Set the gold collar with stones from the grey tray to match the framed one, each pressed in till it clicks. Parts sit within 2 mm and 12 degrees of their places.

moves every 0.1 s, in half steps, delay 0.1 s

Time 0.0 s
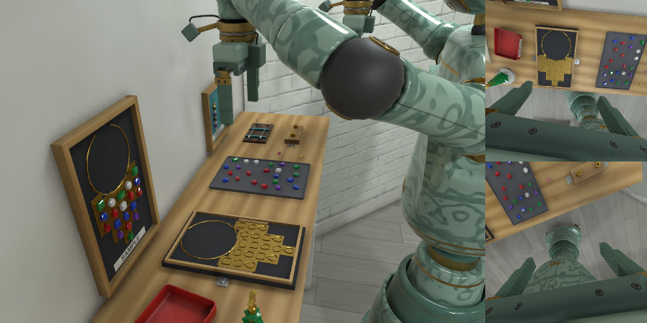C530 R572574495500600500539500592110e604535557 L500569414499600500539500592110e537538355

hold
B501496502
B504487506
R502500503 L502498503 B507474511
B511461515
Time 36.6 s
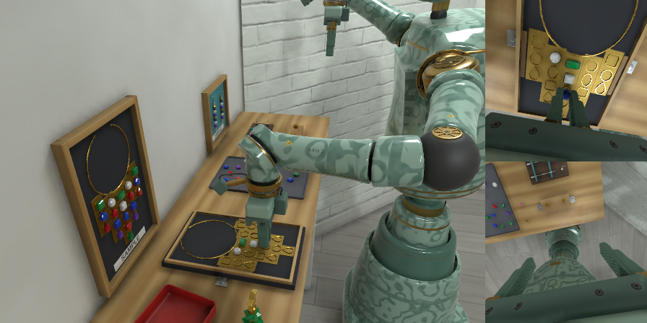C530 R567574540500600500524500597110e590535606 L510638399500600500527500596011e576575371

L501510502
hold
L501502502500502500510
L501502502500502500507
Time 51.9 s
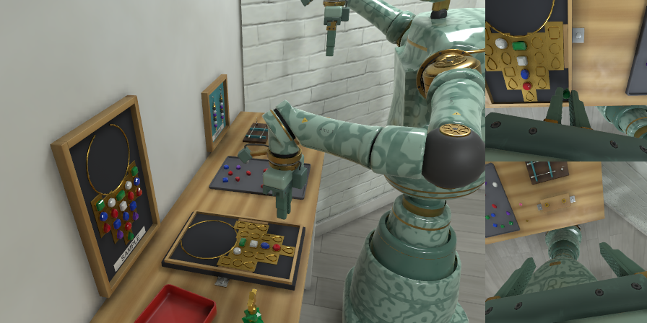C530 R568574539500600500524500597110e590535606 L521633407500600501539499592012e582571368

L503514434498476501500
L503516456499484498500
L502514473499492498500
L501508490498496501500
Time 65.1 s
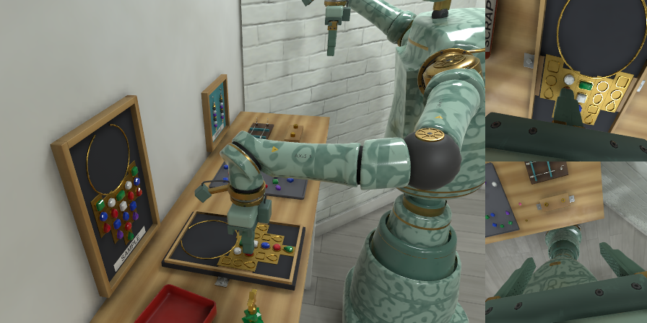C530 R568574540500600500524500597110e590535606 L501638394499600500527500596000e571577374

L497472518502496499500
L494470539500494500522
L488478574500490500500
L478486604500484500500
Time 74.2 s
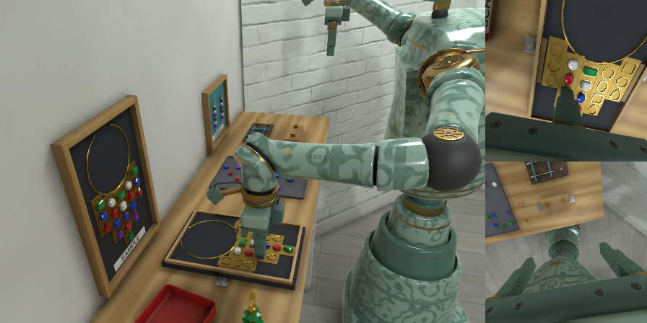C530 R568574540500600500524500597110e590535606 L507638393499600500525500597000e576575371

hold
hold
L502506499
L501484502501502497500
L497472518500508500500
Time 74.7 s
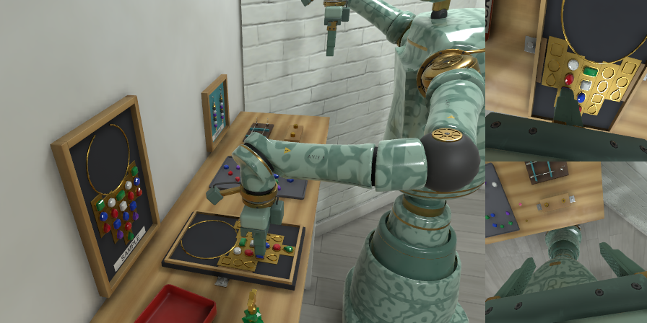C530 R567574539501600500524500597110e590535606 L507637393500600500526499597000e576575371

L498470542500518500521
L491480579500534500500
L484488610500546500500e451510531
L483494622500552500500e440508540
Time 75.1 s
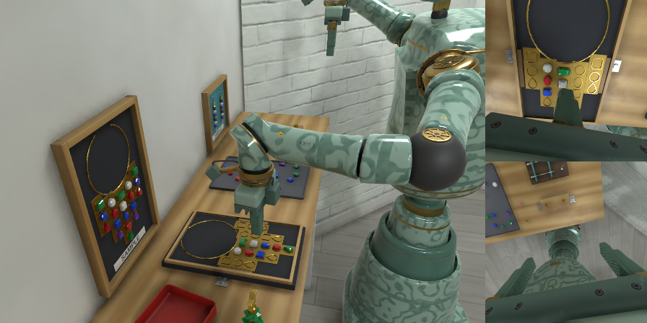C530 R568574539500600500524500597110e590535606 L505633409500600500548500588000e569576375

L484496624500556500500e435514551
L484498624502556499500
L484500624502554499500
L482500625502554499500
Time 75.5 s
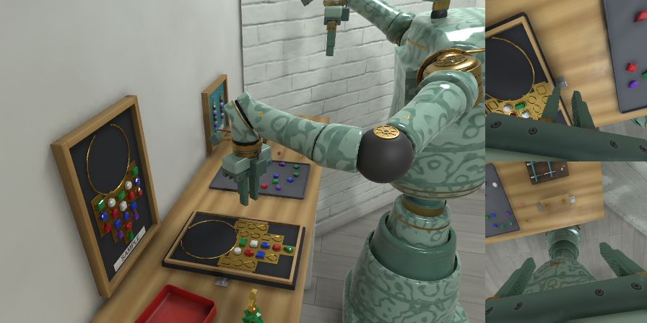C530 R567574539500600500524500597110e590535606 L501632440501600500583500556021e555580388

L482500625500554500500
L485500626501554502500
L486502623503552501500
L485506614503550501500
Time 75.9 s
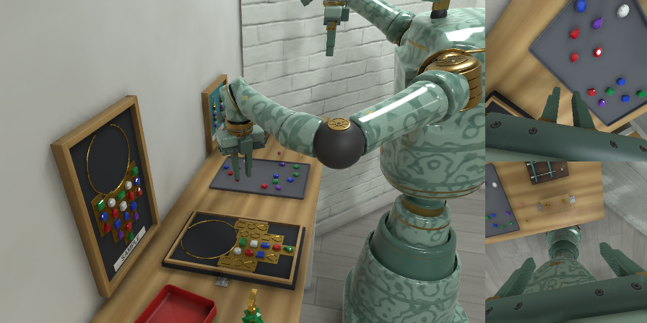C530 R567574540500600500524500597110e590535606 L497632467501600500598499518021e542583407

L486510604501544502500
L491516586501536502500
L492522566500528500500
L494524542500520500500
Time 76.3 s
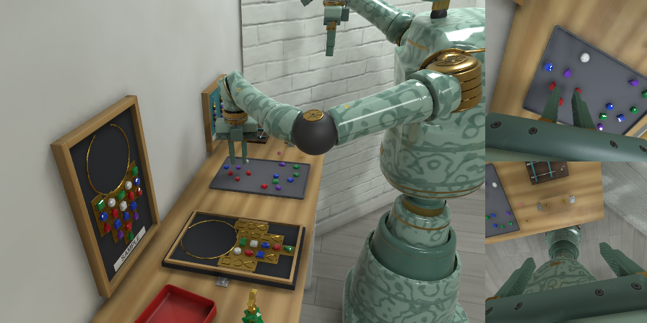C530 R567574540500600500524500597110e590535606 L495636485501600499600499492021e537587425

L497522525503512501500
L499514510
hold
hold
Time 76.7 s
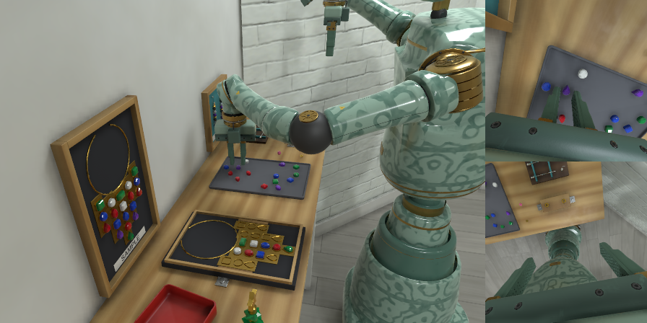C530 R567574540500600500524500597110e590535606 L494639487500600500599500488021e537589428

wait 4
L502500499
hold
hold
hold
L502512499500496500500
L502522499498492501500
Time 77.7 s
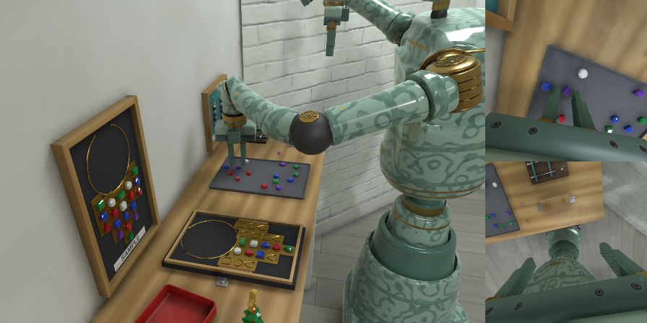C530 R567574540500600500524500597110e590535606 L494639487500600500599500489021e537590428

L502516499500494500500
L502504499500498500486
hold
hold
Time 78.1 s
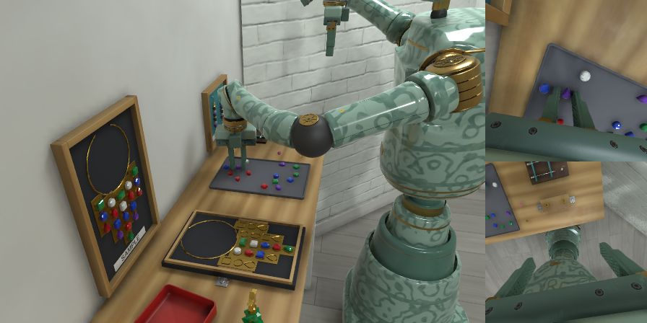C530 R567574540500600500524500597110e590535606 L495642487500600500600500492013e537591428

hold
L501496502
L500484500
L501472497500498500500
L504466481500492500500
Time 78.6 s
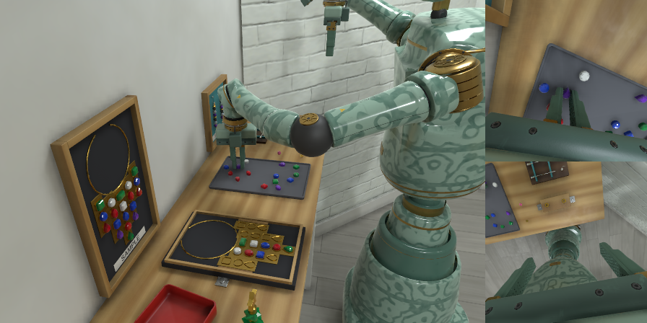C530 R567574540500600500524500597110e590535606 L494639487500600500600500493013e537589428

L509466459500482500500
L516468421500468500500
L522474389500454500500
L527486374499448498500
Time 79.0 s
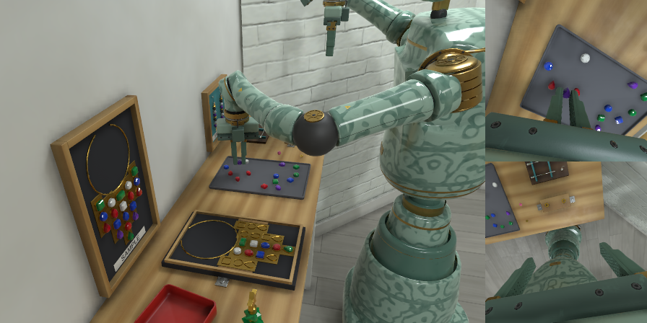C530 R567574540501600500524500597110e590535606 L497633471499600500599501516013e540584411

L527494371499446498500
L527498371499446498500
L527500371499448498500
L527500371499448498500
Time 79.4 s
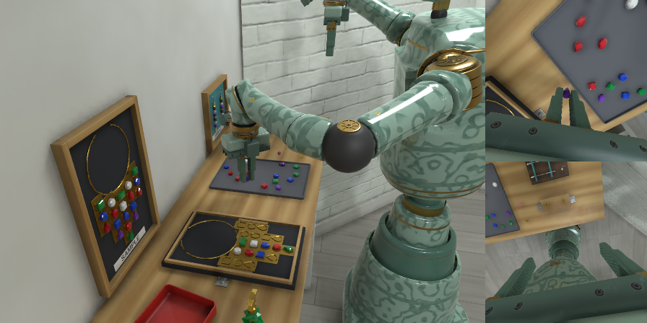C530 R567574540501600500524500597110e590535606 L503632443500600500584500554013e553580389

L527498371499446498500
L524498371499446498500
L525500375498448501500
L525502382498452501500
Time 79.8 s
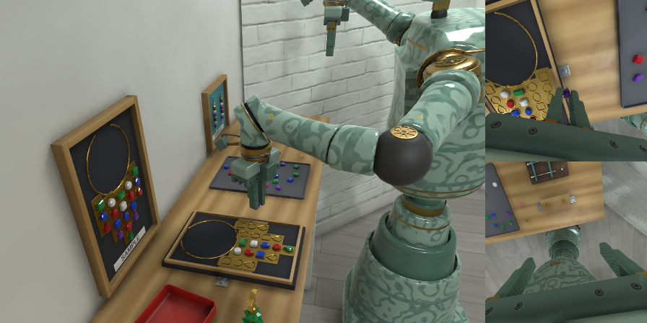C530 R567574540500600500524500597110e590535606 L508632418500600501560499580013e570576374

L522506393500456500500
L518512413499464498500
L515514431497472499500
L510516453498482501500
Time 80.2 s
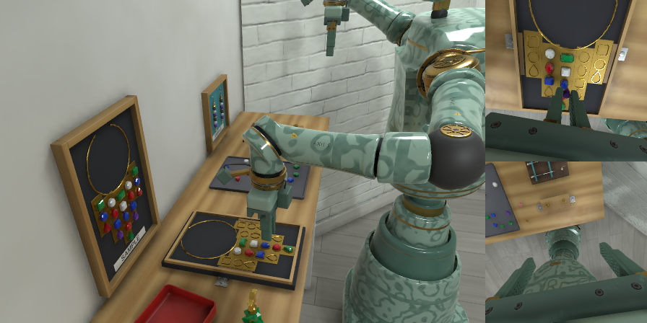C530 R567574539500600500524500597110e590535606 L513635395500600500530500595013e580572369

L506514472500490500500
L502508489500494500500
L501502497
hold
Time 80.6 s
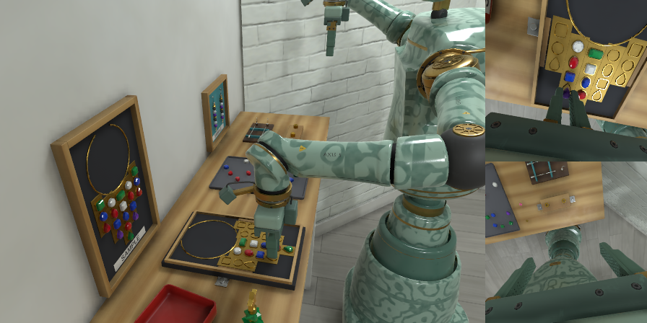C530 R567574539500600500524500597110e590535606 L513637391500600500525500597013e582572368

hold
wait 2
L499498503
hold
L501500502
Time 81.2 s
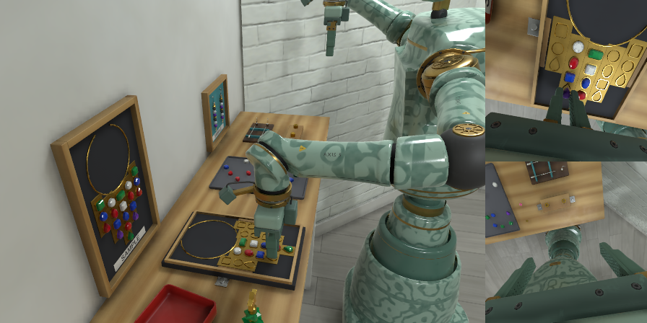C530 R567574540500600500524500597110e590535606 L513637391500600500525500597013e582572368

hold
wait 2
L500508500
L502516499
L502514499500498500500
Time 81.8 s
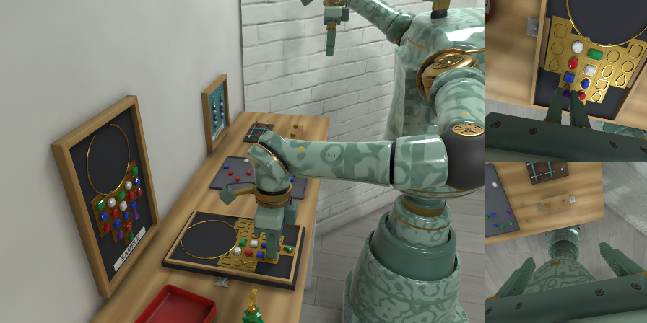C530 R568574540500600500524500597110e590535606 L513638391500600500525500597013e581573368

L503508501
L501504502
L500504500500500500510
L500504500500500500506
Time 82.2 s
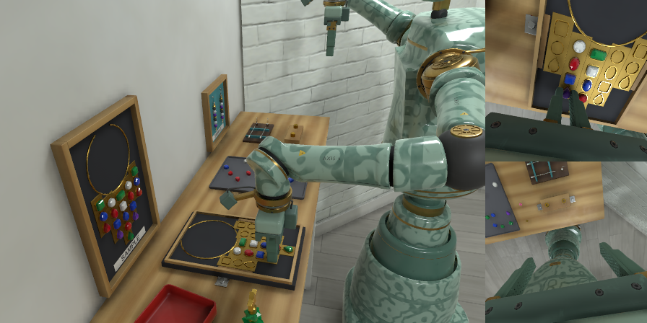C530 R568574540500600500524500597110e590535606 L513640391500600500524500597023e581573368

L501500502
L500492500
L500482500
L498482501
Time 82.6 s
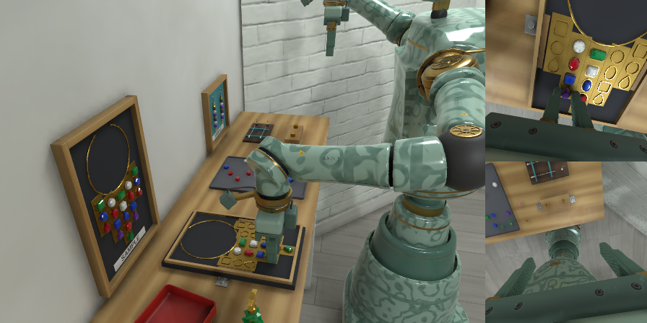C530 R567574539501600500524500597110e590535606 L513639391500600500524500597019e582572368

L497492502
hold
hold
L502498499500500500482
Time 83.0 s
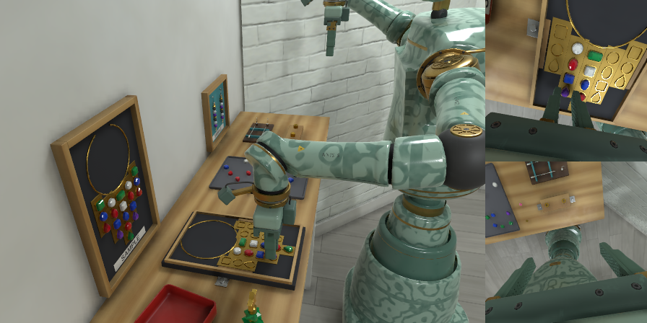C530 R567574540500600500524500597110e590535606 L513637391500600500524500597019e581572368

hold
hold
L500500500
L500502500
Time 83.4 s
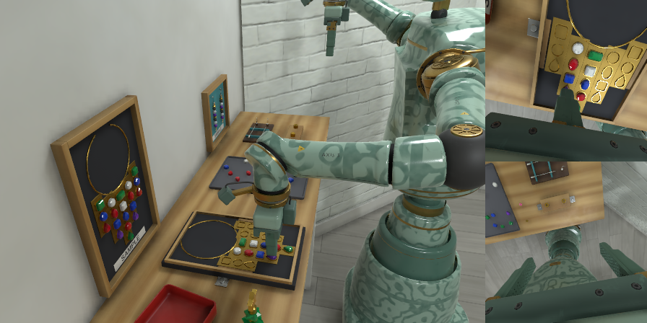C530 R567574540500600500524500597110e590535606 L513637391500600500524500597000e581572368

L501512502
L503520501
L503524501
L502530499
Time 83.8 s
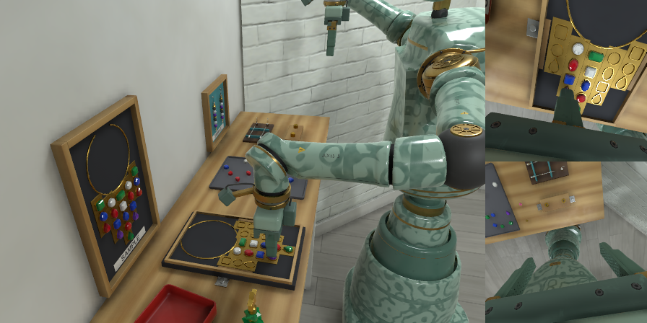C530 R568574540500600500524500597110e590535606 L513638391499600500524500597000e581573368

hold
hold
hold
L502506499
L502484503501502497500
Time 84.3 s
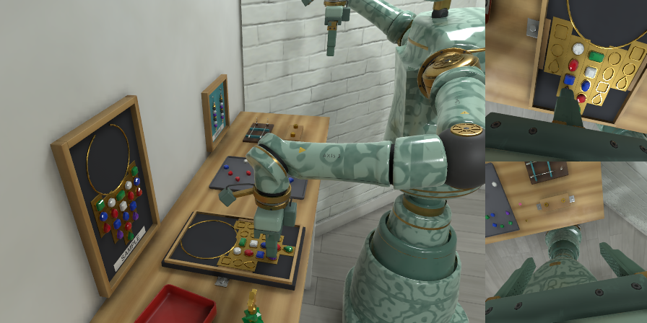C530 R568574540500600500524500597110e590535606 L513638391499600500524500597000e581573368

L503472519500508500500
L508470542500516500522
L514478581500530500500
L515486614500542500500
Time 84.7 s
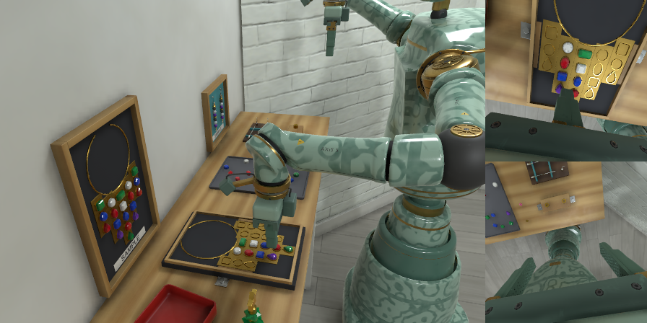C530 R568574540500600500524500597110e590535606 L514633398500600500533500594020e579573369

L515494628502548499500
L517498631502548499500
L519498630502548499500
L519500630502548499500e431516551
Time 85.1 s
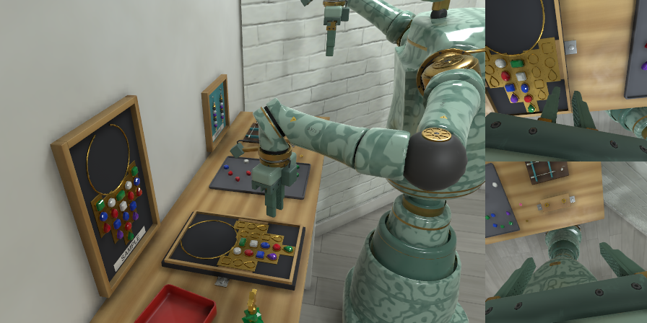C530 R567574540500600500524500597110e590535606 L518632426500600500565500576022e567578376

L519500630500548500500e427516561
L518500629500548500500
L519500630502548499500
L519500627503546501500
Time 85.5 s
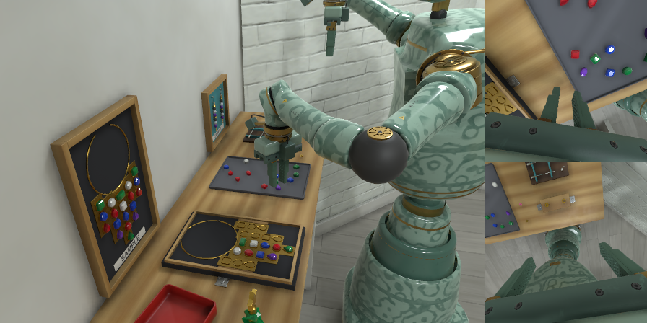C530 R567574540500600500524500597110e590535606 L522632455500600499588500548022e551582392

L520504620503544501500
L518510610502540499500
L513516591502532499500
L511520569503526501500
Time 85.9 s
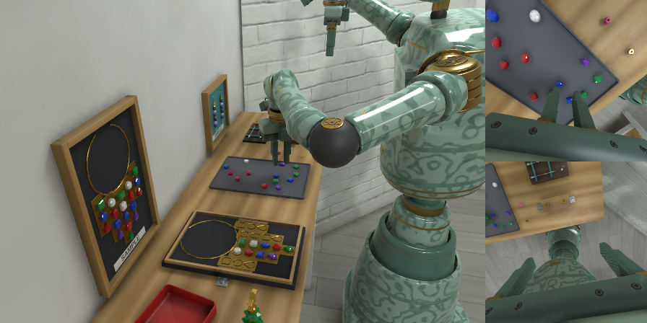C530 R567574540500600500524500597110e590535606 L526634483500600499599500515022e540585412

L507524545503518501500
L504524526500510500500
L502514511
hold
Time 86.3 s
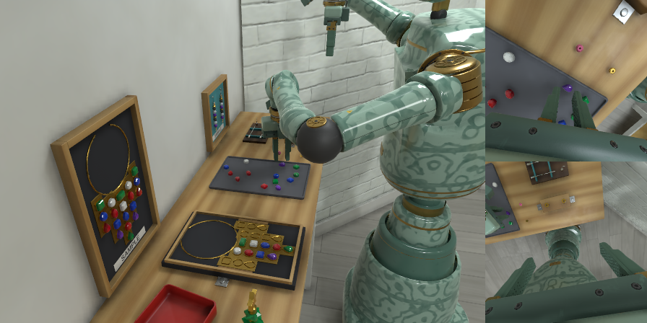C530 R567574540500600500524500597110e590535606 L527639490500600499600500505022e539589418

hold
hold
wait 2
L501500497
hold
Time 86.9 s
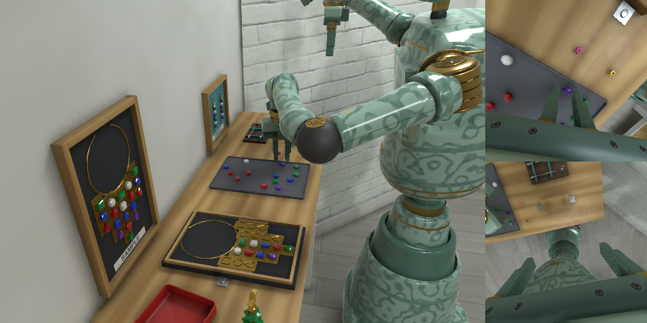C530 R567574540500600500524500597110e590535606 L527639489500600500600500505022e539589418

hold
hold
L503512501
L504524500500502500500
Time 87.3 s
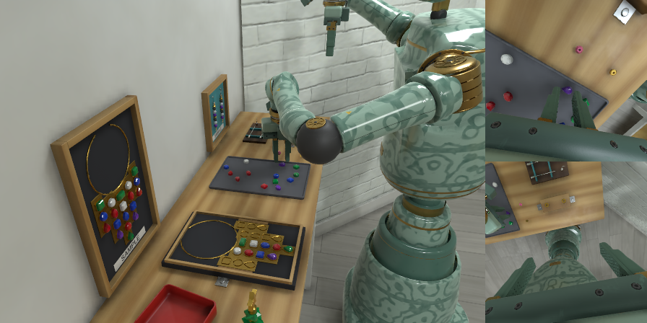C530 R567574540500600500524500597110e590535606 L527640489500600500600500505022e539590418

L502520499
L500506500500500500487
hold
hold
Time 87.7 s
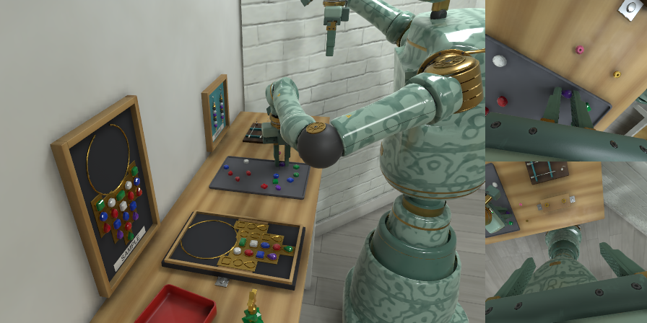C530 R567574540500600500524500597110e590535606 L527643489500600500600500505018e540591418

hold
L502498499
L502486499
L501472497e500490496
L497464481500502500500
L495462458500506500500
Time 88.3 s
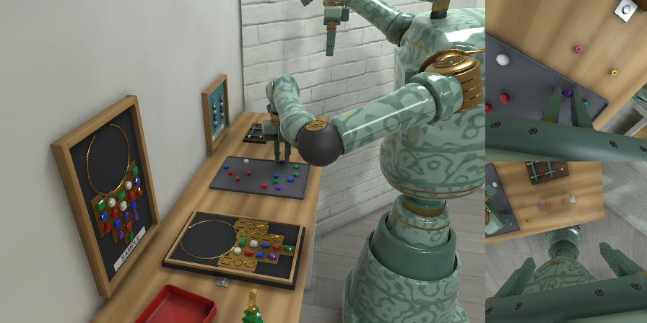C530 R567574540500600500524500597110e590535606 L527639489500600500600500504018e540589416

L490466421500510500500
L486476385500512500500
L486486369500512500500
L486496367499512498500
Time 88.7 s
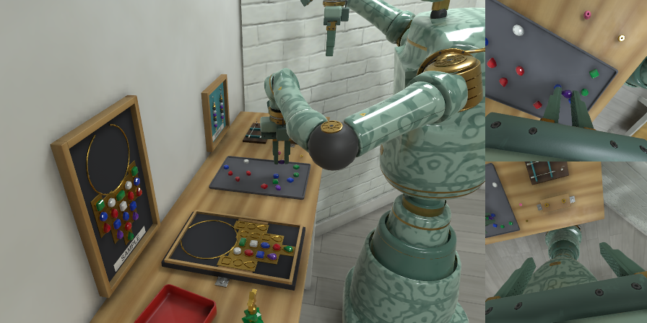C530 R567574540500600500524500597110e590535606 L524632469500600501600500497018e548584397

L486500369497514499500
L486500369497514499500
L485498368500514500500
L486500369500512500500
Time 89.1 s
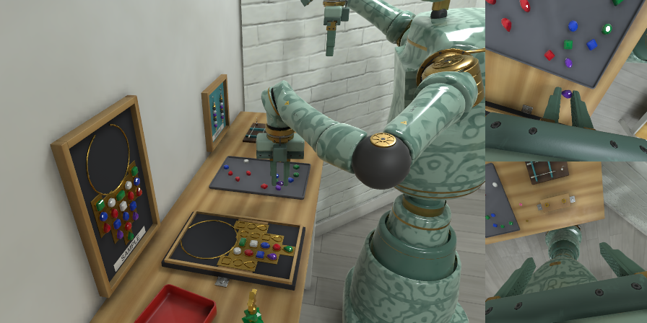C530 R567574540500600500524500597110e590535606 L521632440500600500599500486018e565580378

L487502378498512501500
L487506390497512499500
L488510410497510499500
L491514430498508501500
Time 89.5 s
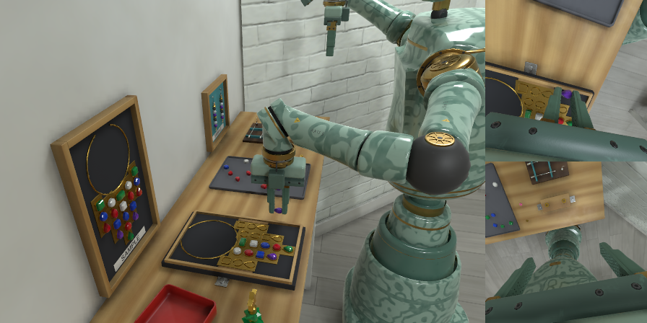C530 R567574540500600500524500597110e590535606 L517634412501600500597499477018e576576370

L496516453
L499516472500502500500
L500510488500502500500
hold
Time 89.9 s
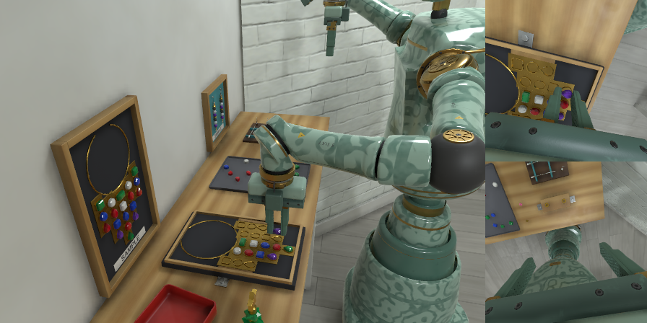C530 R568574539500600500524500597110e590535606 L517637405500600500597500475018e579575369

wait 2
L500498500
L500504500
L500512500
L501516502
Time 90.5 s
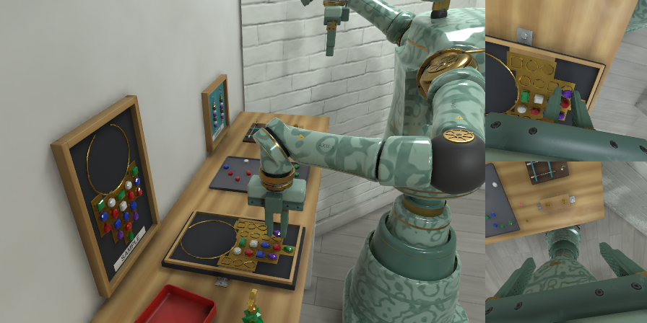C530 R567574540500600500524500597110e590535606 L516638405500600500597500475018e579575369

L501512502
L500506500
hold
L500502500500500500510
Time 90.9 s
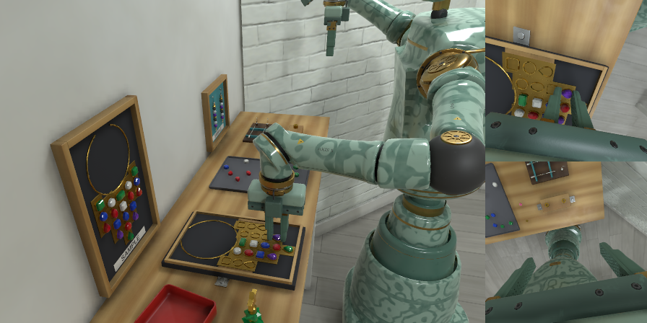C530 R568574540500600500524500597110e590535606 L516640405500600500597500475018e579576369

L500502500500500500506
hold
hold
L500496500
L500486500
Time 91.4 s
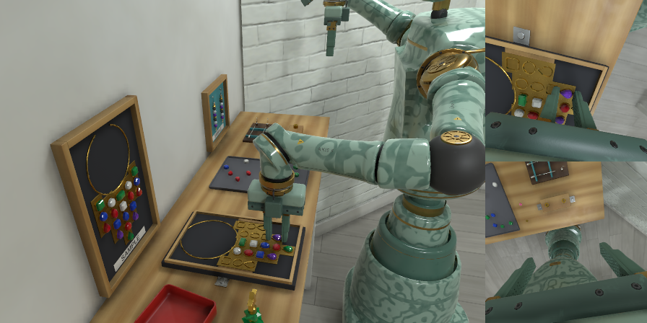C530 R568574540500600500524500597110e590535606 L516640405500600500597500474024e579575369

L501482502
L503488501
hold
hold
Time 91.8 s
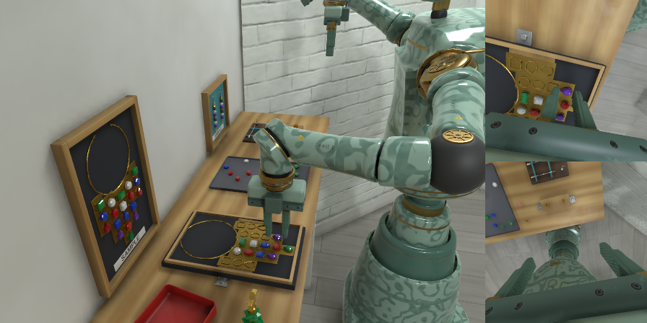C530 R568574540500600500524500597110e590535606 L516637405500600500597500474024e579575369

L500500500500500500476
hold
hold
hold
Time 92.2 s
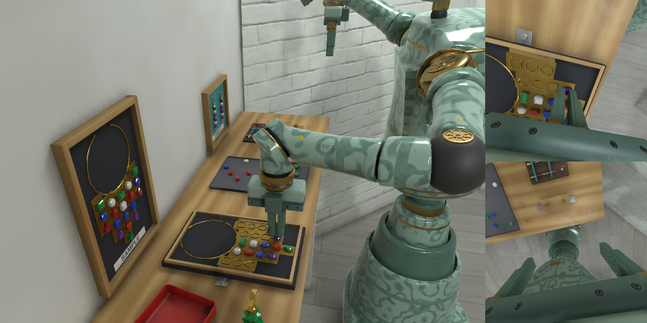C530 R567574540500600500524500597110e590535606 L516637405500600500597500474000e579575369

L500502500
L500510500
L503520501
L503524501
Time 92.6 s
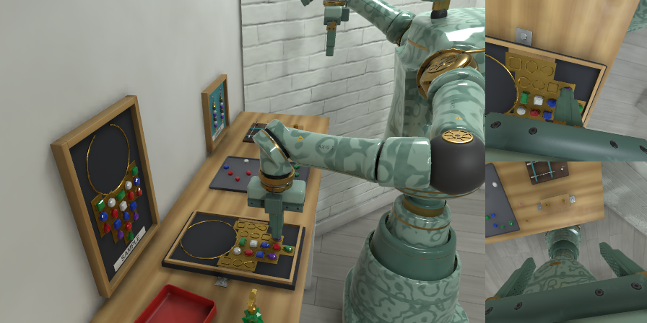C530 R568574540500600500524500597110e590535606 L516638405500600500597500475000e579575369

L503530501
hold
hold
L503506501
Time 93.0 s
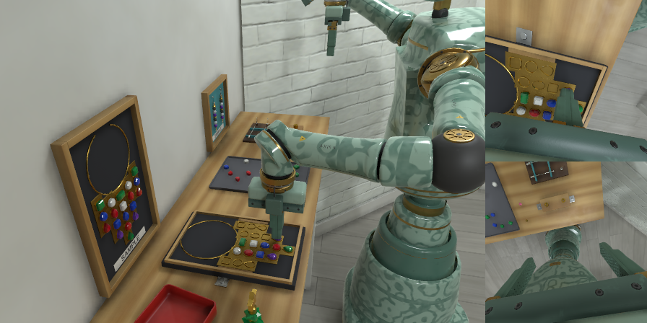C530 R568574540500600500524500597110e590535606 L516638405499600500597501475000e579575369

L502484503
L497472518
L494470539500496500521
L489480576500492500500
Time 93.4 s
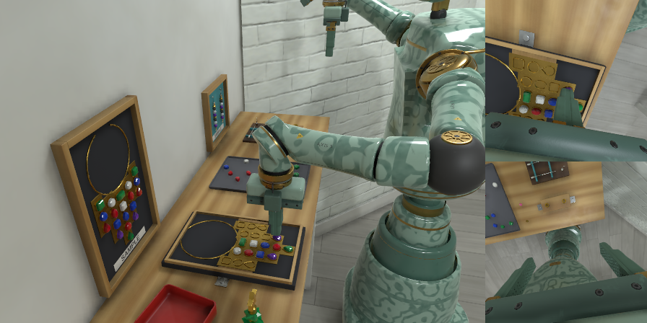C530 R568574539500600500524500597110e590535606 L516634409500600500597500476006e577576370

L481488604500490500500
L478494618500488500500
L479498620500486500500
L479498620501486502500
